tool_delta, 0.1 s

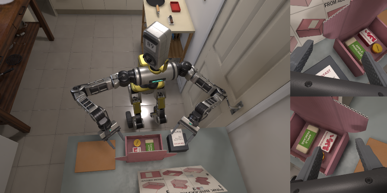R -92 957 248, 48 73 -49, -75 5 -66, 59. L 262 948 281, -51 60 -61, -77 0 64, 87. Base. Camera 2018, 5 86 50, 100 -6 0

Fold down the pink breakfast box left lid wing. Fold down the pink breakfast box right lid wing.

R512537514506510488500 L507486533500500500468 B500500500
